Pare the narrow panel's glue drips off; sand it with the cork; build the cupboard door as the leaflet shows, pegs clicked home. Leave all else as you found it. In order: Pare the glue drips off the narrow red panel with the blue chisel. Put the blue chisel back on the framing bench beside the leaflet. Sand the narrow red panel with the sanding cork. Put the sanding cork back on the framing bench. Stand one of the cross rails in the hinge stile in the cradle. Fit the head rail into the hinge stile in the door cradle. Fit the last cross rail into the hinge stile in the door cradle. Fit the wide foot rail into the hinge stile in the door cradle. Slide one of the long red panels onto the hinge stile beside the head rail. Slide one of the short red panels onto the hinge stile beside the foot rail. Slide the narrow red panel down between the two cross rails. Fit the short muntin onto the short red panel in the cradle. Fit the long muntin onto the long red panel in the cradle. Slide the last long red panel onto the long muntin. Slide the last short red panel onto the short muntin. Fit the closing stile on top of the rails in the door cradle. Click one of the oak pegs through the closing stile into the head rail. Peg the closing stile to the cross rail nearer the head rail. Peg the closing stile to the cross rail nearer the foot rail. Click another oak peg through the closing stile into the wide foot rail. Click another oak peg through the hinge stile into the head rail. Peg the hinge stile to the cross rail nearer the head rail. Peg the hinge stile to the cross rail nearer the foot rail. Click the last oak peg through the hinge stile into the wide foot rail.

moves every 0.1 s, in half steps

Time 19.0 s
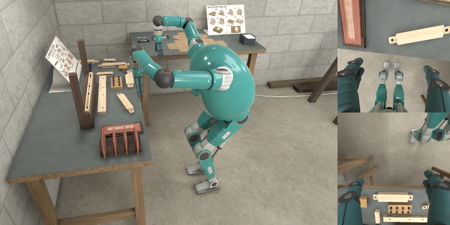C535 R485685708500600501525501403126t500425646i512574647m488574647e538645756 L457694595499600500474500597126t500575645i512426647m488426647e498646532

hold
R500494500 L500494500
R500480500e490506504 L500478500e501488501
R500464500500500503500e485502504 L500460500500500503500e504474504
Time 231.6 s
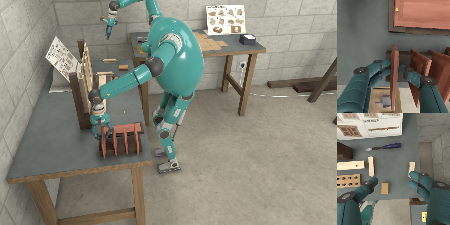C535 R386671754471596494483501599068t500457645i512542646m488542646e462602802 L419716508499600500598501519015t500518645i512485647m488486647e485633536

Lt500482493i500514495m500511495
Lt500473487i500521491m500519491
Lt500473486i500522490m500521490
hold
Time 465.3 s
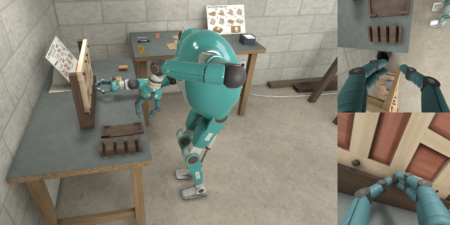C535 R386713629401502486487458590004t500490645i512511646m488510646e511717670 L476670493472596494595528516028t500523646i512478647m488478647e563611471

R490506502
R492502500
R494502500
R493500499
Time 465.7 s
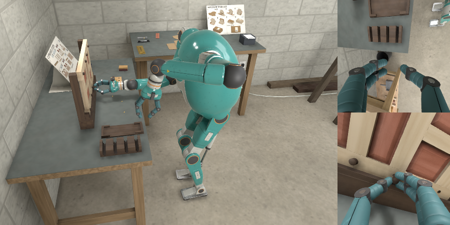C535 R385714629401502486487458590004t500490645i512511646m488510646e510717669 L476670493472596494595528516028t500523646i512478647m488478647e563611471

R491498497
hold
hold
hold
R496500501t500503499i500497499m500497499
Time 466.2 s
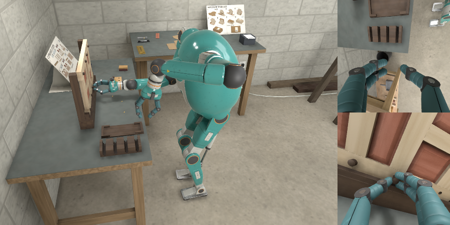C535 R384714629401502486486458590004t500490645i512511646m488510646e509716669 L476670493472596494595528516028t500523646i512478647m488478647e563611471

R494500500t500501500i500499500m500499500
Rt500498500i500502500m500502500
Rt500497500i500503500m500503500
R503500500t500496500i500504500m500504500
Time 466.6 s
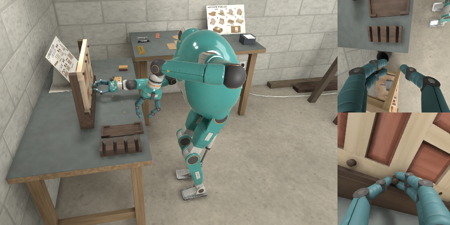C535 R383713629401502486487458590009t500487645i512513646m488513646e508716668 L476670493472596494595528516028t500523646i512478647m488478647e563611471

R513500501t500494500i500507500m500507500
R524502504i500505500
R527500507t500496500
R517494514m500501500
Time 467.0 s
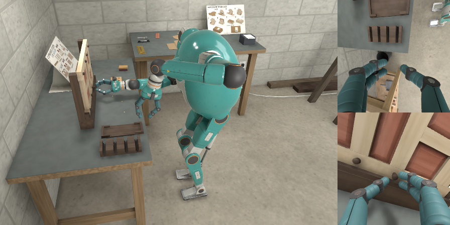C535 R388713630401502486487458590020t500481645i512518646m488518646e512717670 L476670493472596494595528516028t500523646i512478647m488478647e563611471

R505492521
R498490523 L499500501
R496490521
R492494511
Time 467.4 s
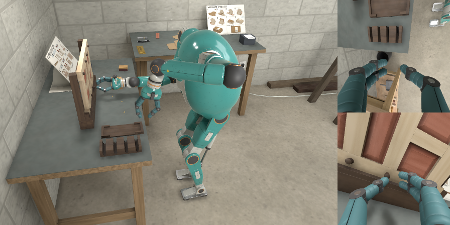C535 R388711634401502486487458590021t500480645i512518646m488518646e512717675 L476670493472596494595528516028t500523646i512478647m488478647e563611471

R486498503
R483500497e482494502
R480500497e480494500
R479500496
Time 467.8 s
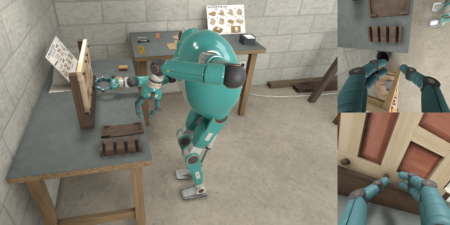C535 R385711634401502485486458590020t500482645i512518646m488518646e509716676 L476670493472596494595528516028t500523646i512478647m488478647e563611471

R480498497
R476498499
R473498499t500497502
R479498499
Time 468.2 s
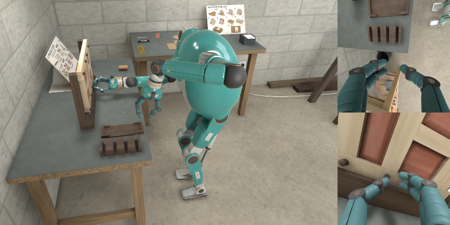C535 R383711633401502485485458590018t500483644i512518646m488518646e507715675 L476670493472596494594529516028t500523646i512478647m488478647e563611471

Rt500496503
Rt500495503
Rt500494504
R483496503
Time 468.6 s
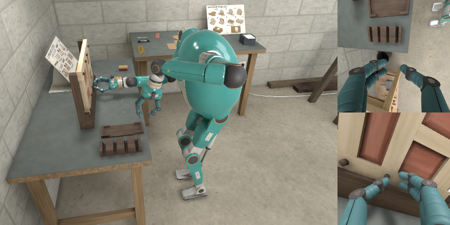C535 R383711633401502484485458590019t500483644i512518646m488518646e507715675 L476670493472596494594529516028t500523646i512478647m488478647e563611471

R497496506t500493504
R514498508500504500500
R533500515503502494500
R546500528508500486500t500501499
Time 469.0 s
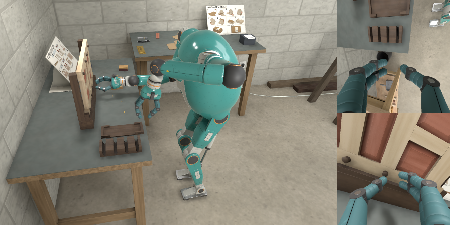C535 R388711636401506486485457589025t500477648i512518646m488518646e510716679 L476671493472596494595528516028t500523646i512478647m488478647e563611471

R533500546514500474500t500503498e483468606
R516504558518498462500t500503498e454444620
R508506564519498454500t500502499e442428611
R508506564519496452500
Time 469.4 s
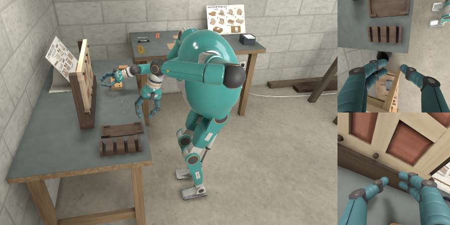C535 R392712649407535487470452583021t500480646i512518646m488518646e503705703 L476670493472596494595528516028t500523646i512478647m488478647e563611471

R510502565519494452500
R510502565519494452500
R507502565518494450500
R507502565516494449500
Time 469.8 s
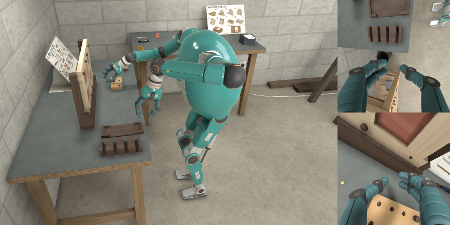C535 R395714662427568489449456574021t500480646i512518646m488518646e493687717 L476670493472596494595528516028t500523646i512478647m488478647e563611471

R508502564516492449500e457422530
R507502565515492450500
R507502565513490449500
R507504562512490450500
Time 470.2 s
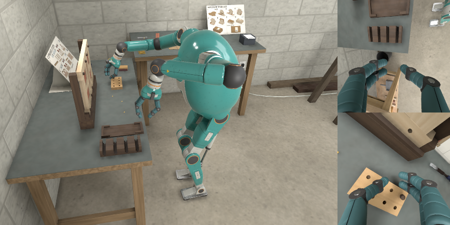C535 R397715676458590494429472565021t500480646i512518646m488518646e484673722 L476670493472596494595528516028t500523646i512478647m488478647e563611471

R507502562511490452500
R507502559511490452500
R505502552508490457500
R505502541507492467500
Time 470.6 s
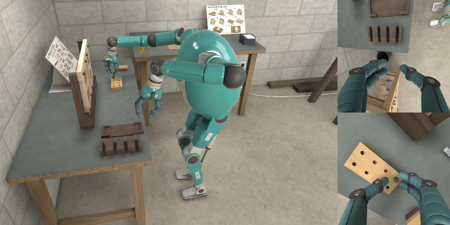C535 R399717689490599498418493557021t500480646i512518646m488518646e475665717 L476670493472596494595528516028t500523646i512478647m488478647e563611471

R503502531507494476500
R503500520504496484500
R502500510501500493500
hold
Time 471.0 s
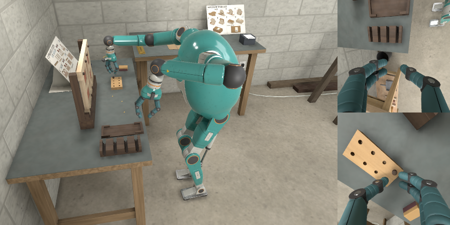C535 R400717692500600500417500555021t500480646i512518646m488518646e471663714 L476670493472596494595528516028t500523646i512478647m488478647e563611471

R500502500500500500500
hold
hold
R499514499
R499528499499498499500
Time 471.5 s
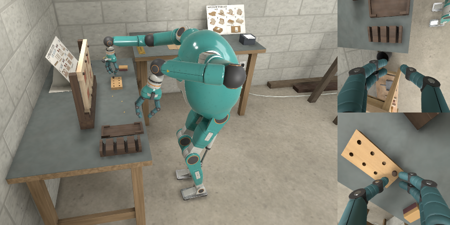C535 R400719692500600499417500555021t500480646i512518646m488518646e471663714 L476670493472596494595528516028t500523646i512478647m488478647e563611471

R500534497
R499534499
R500532500
R501526499
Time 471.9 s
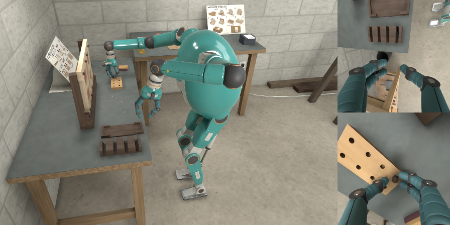C535 R400726692501600499416501555021t500480646i512518646m488518646e471667712 L476670493472596494595528516028t500523646i512478647m488478647e563611471

R500514500
hold
hold
Rt500504500i500497500m500497500 L501500501
Rt500505500i500496500m500496500 L503500503
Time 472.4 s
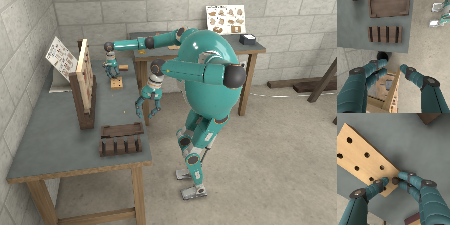C535 R400727692501600499416501555018t500482646i512517646m488517646e471667712 L476670493472596494595528516028t500523646i512478647m488478647e563611471

Rt500505500m500496500
Rt500505500i500496500m500496500
Rt500505500i500496500m500496500
Rt500505500i500496500m500496500
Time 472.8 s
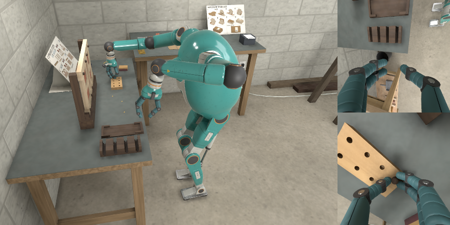C535 R400727692501600499416501555009t500487646i512513646m488513646e471667712 L476670493472596494595528516028t500523646i512478647m488478647e563612471

Rt500505500i500496500m500496500
Rt500500499i500496500m500501500
Rt500502499i500500501m500499499
R500500500t500505498i500498499m500496498
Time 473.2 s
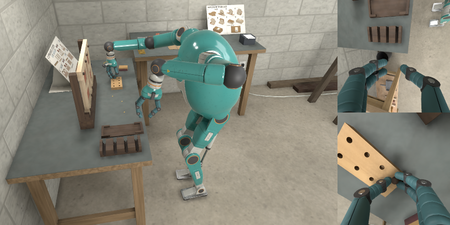C535 R400727692501600499416501555007t500488646i512510647m488513647e471667712 L476670493472596494595528516028t500523646i512478647m488478647e563612471

R500486500t500509497i500497498m500493498
R501468499501502501500t500510496i500495497m500492497
R501450493504504507500
R507448487504508513500m500492497
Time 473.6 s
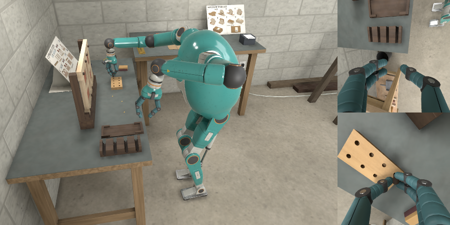C535 R400719691497600501417497556004t500490645i512510646m488512646e472665714 L476670493472596494595528516028t500523646i512478647m488478647e563612471

R517472474507514524500t500507497
R522496463510520535500e540512536
R520506456508522541500e542518532
R516502454504522545500
